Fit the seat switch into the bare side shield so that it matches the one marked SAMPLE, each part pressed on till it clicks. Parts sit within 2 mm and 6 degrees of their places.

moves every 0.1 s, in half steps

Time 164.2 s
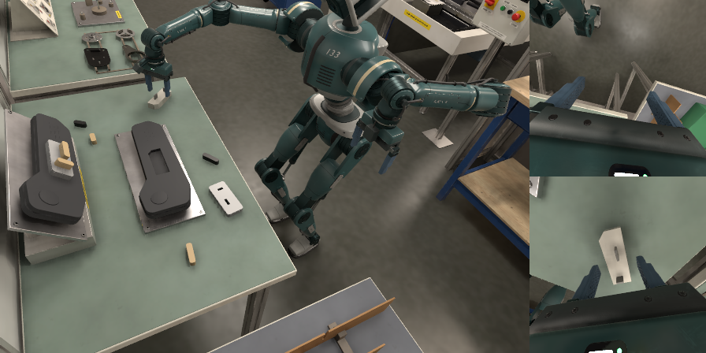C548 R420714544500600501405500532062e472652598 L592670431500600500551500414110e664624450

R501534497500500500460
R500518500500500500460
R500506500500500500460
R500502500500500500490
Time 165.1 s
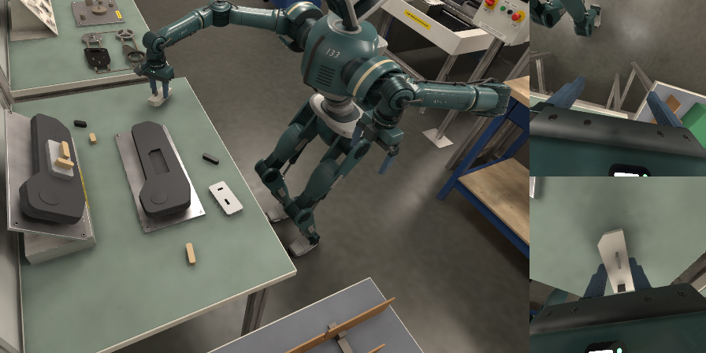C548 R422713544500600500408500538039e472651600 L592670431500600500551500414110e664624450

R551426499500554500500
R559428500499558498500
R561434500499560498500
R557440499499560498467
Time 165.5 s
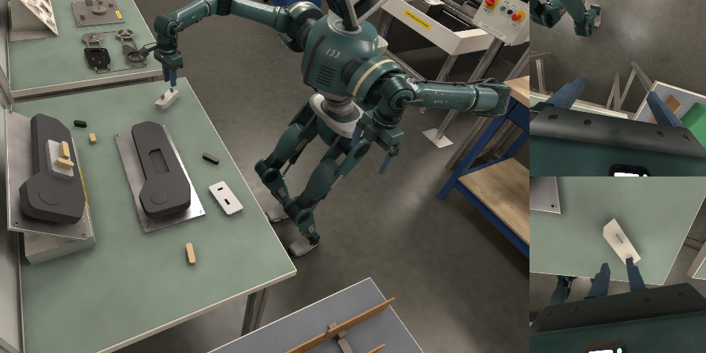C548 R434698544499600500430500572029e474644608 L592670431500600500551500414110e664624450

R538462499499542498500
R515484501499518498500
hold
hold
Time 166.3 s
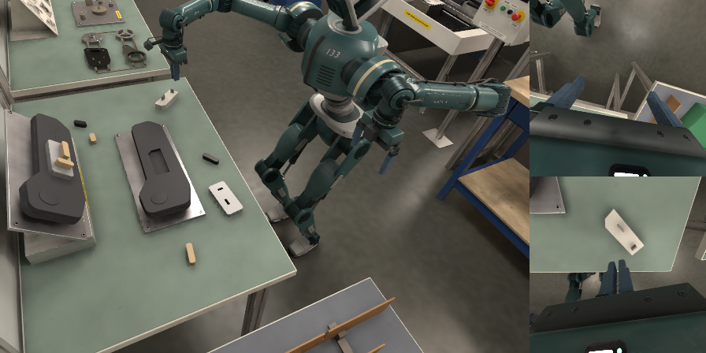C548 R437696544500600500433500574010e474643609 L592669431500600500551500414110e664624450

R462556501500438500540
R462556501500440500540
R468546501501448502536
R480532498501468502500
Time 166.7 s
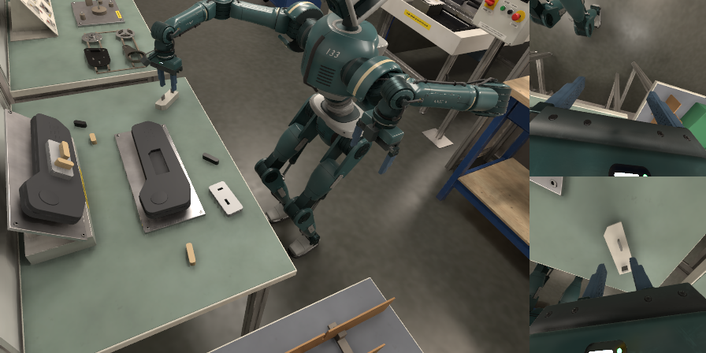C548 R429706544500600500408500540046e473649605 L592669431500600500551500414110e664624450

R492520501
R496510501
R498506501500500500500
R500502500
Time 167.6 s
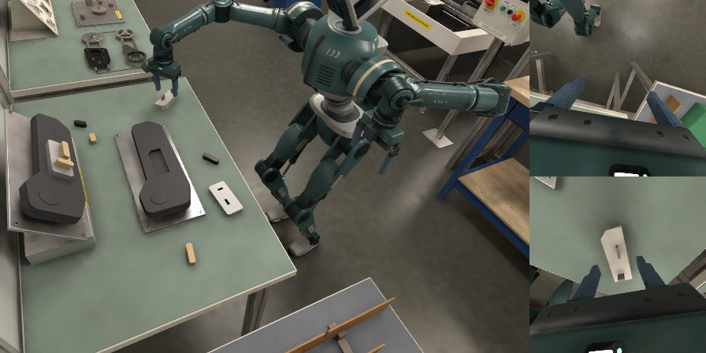C548 R428712544500600501406500535064e472651604 L592669431500600500551500414110e664624450

R499546498
R499534498498498501460
R500518500498500501460
R500506500500500500460
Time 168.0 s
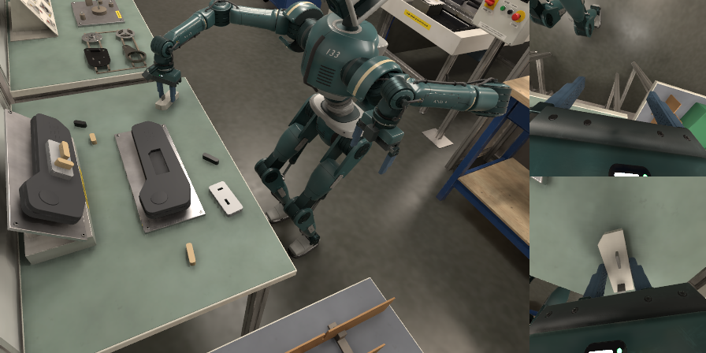C548 R428718543500600500406500534039e472654603 L592669431500600500551500414110e664624450

R500502500500500500490
R500500500500500500490
R502490499500500500490
R504474501500504500500
R519450500500520500500
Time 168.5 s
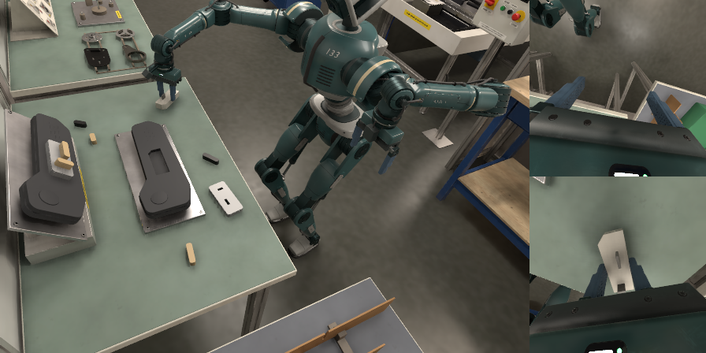C548 R428716543500600500406500535039e472653604 L592670431500600500551500414110e664624450

R536434500500540500500
R551426499500552500500
R559426500499558498500e508460529
R561432500499560498500
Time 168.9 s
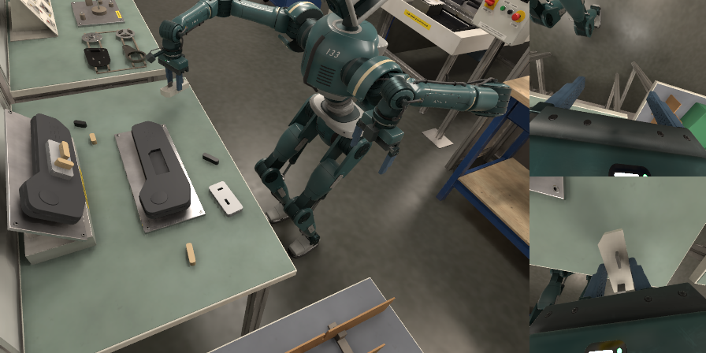C548 R438701543500600500424500565039e474646610 L592669431500600500551500414110e664624450

R557438499500560500500
R544454499500556500500
R528470501499548498500
R513486500499530498500
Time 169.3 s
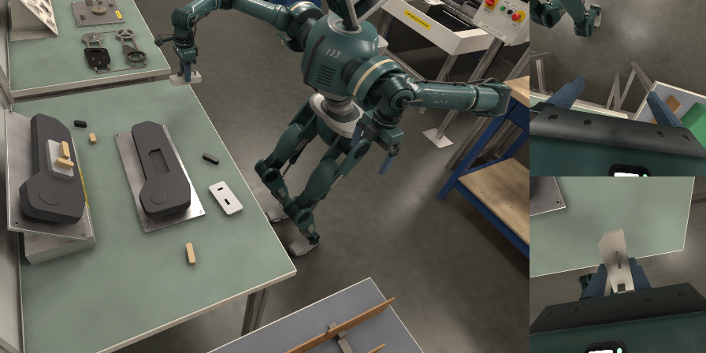C548 R447691544500600500455500590039e475641613 L592670431500600500551500414110e664624450

hold
hold
hold
hold
B505503502
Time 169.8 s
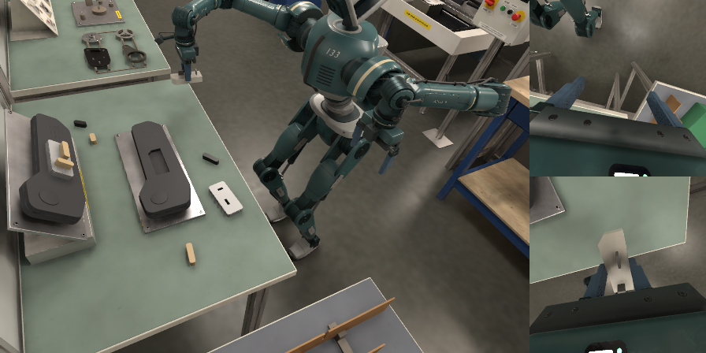C548 R448691543500600500460500592039e475641613 L592669431500600500551500414110e664624450

B513508504
B523514507
B532520510
B540525513
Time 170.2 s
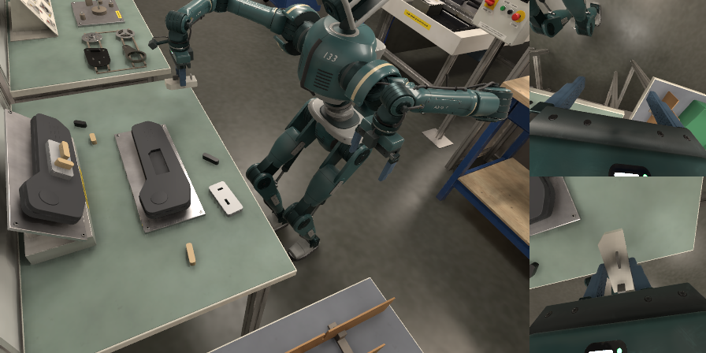C548 R443691532500600500458500591039e469641602 L590669422500600499553499415110e662624443

B547529515
B552533516
B555535517
B558536518
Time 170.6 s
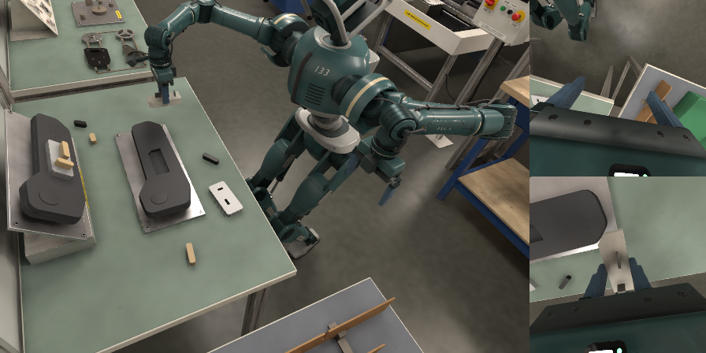C548 R433691502500600500454500589039e456641574 L585669400500600499556499417110e655624423

B558536518
B556535518
B553534517
B549531515
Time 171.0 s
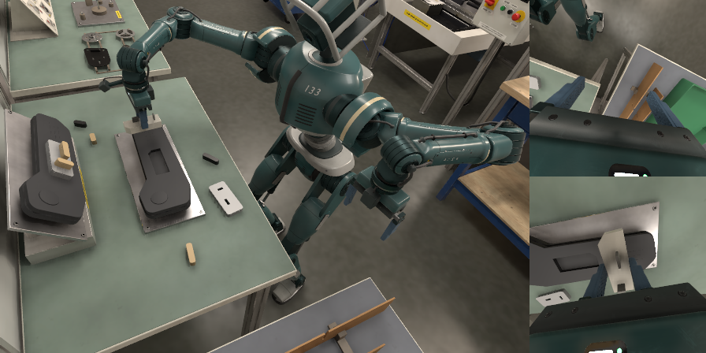C548 R423691469500600500449500586039e442641541 L580670374500600500561500421110e649624402

B542527513
B535522511
B527516509
B518510506
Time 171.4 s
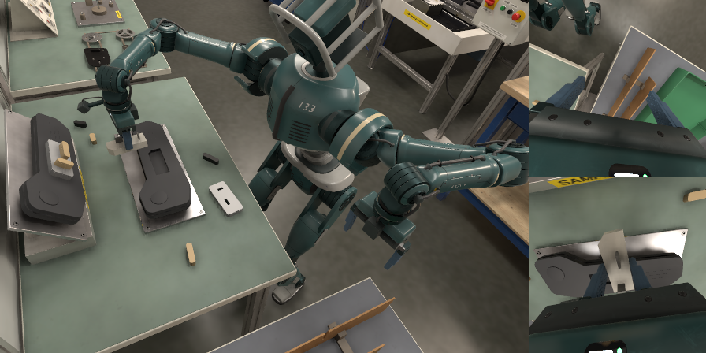C548 R418691446500600500447500584039e435641520 L578670357500600500563500423110e646624387

B508505503
hold
hold
hold
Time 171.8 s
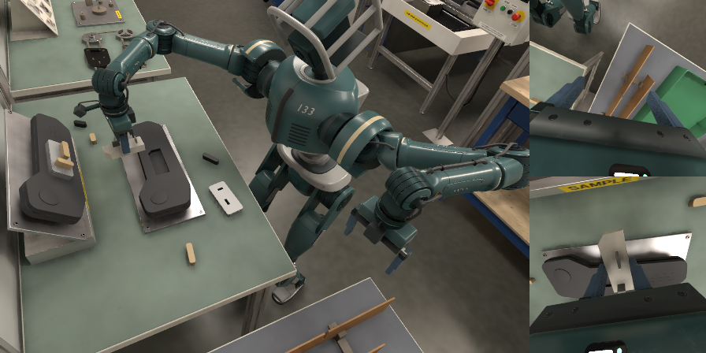C548 R418691444500600500446500584039e434641517 L578669356500600500564500423110e646624385

hold
hold
hold
R507500502500526500500
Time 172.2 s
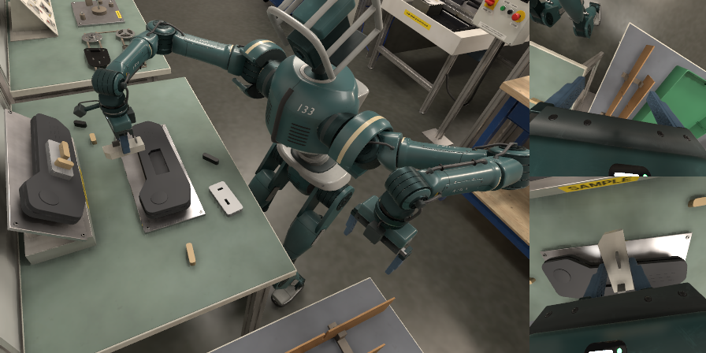C548 R418691444500600500446500584039e434641517 L578669356500600500564500423110e646624385

R514500504500554500500
R527502505500572500500
R539502509500578500500
R551504512499580498500
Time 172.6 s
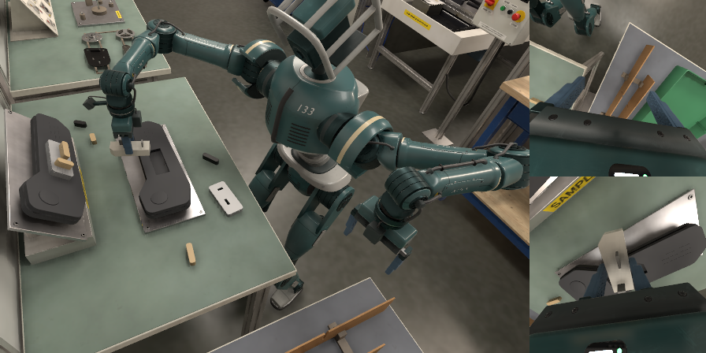C548 R423691445500600500490500600039e434641519 L578670355500600500564500423110e646624385

R558504514499580498500
R557506512499582498500e504492518
R553510511500582500500e503492516
R543516508500582500500e501498510
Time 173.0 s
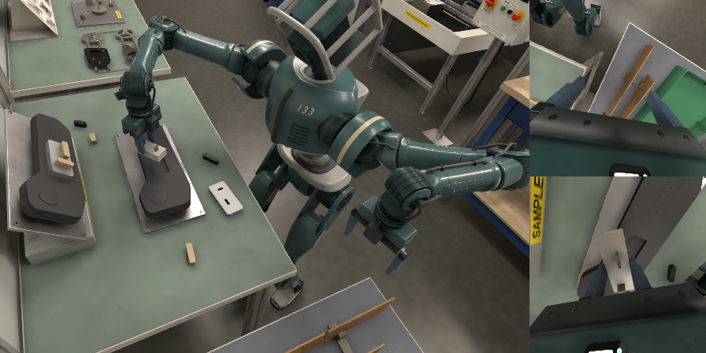C548 R435693447500600500547500588039e435640522 L578669355500600500564500423110e646624385

R532520506499582498500e500504506
R518522504499576498500e500502506
R510522503500564500500
R503516501500538500500
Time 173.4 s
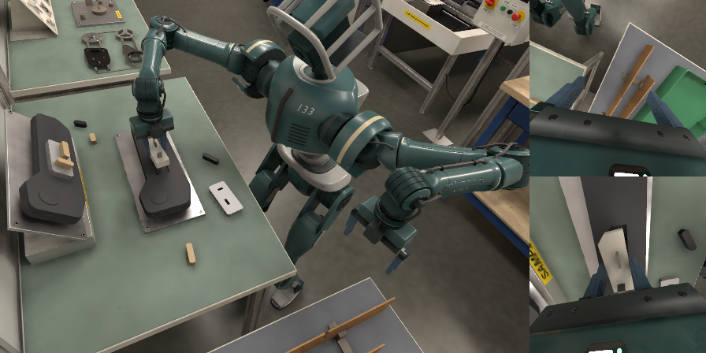C548 R439697448500600500586501550039e435641523 L578669355500600500564500423110e646624385

R500510500
R500504500
R500502500500500500500
R500502500
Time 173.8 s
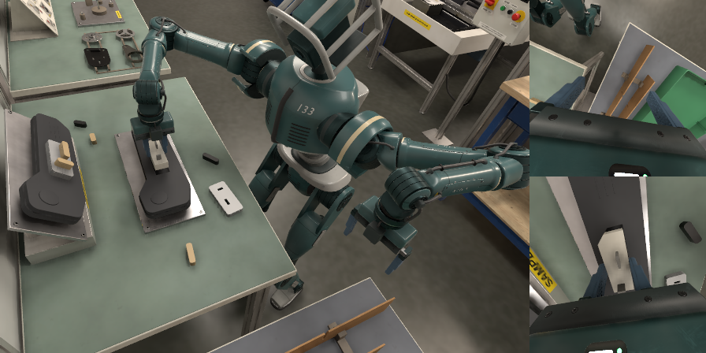C548 R439699448500600500589500545039e434641523 L578670355500600500564500423110e646624385

R500502500
hold
hold
R499516503
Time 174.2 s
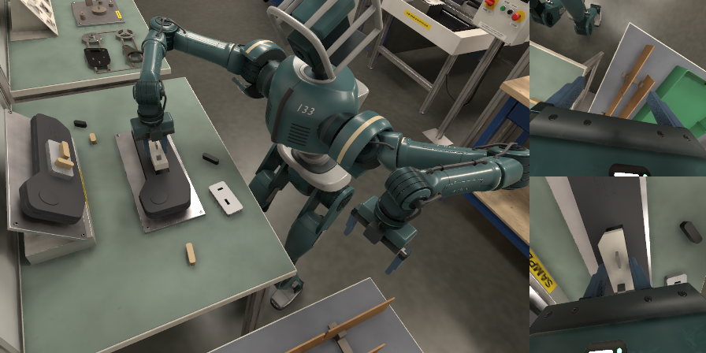C548 R439699448500600500589500545039e434641523 L578669355500600500564500423110e646624385

R499532504
R499534504
R501526502
R502520499
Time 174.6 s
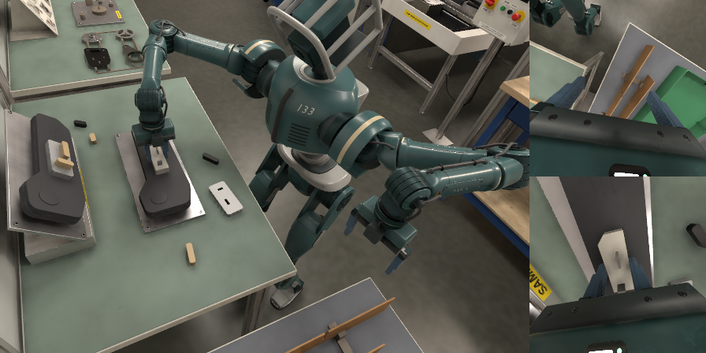C548 R439706449500600500589500545039e434644524 L578669355500600500564500423110e646624385

R500516500
hold
R500506500
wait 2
R500516500
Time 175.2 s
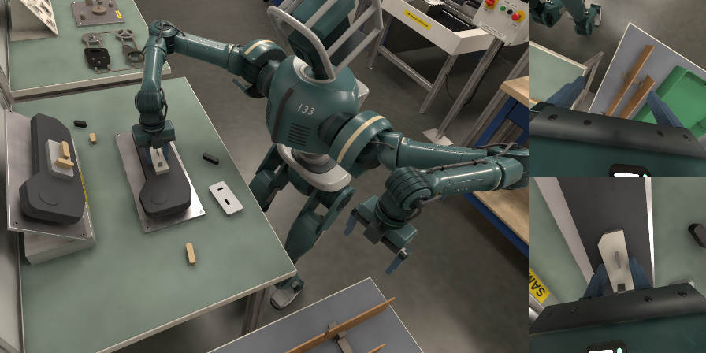C548 R439707449500600500589500545039e434645524 L578670355500600500564500423110e646624385

R500524500
R500528500
R500526500
R500512500
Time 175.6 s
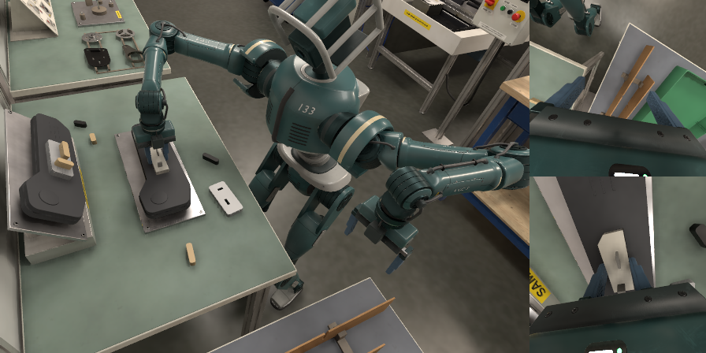C548 R439707449499600500589501545039e434645524 L578670356500600499564500423110e646624385

R500496500
R500494500
hold
R500492500
hold
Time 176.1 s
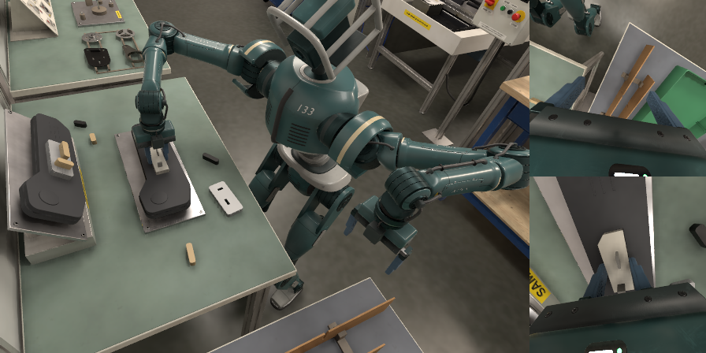C548 R439707449500600500589501545039e434645524 L578669355500600500564500423110e646624385

R500494500500500500513
hold
hold
hold
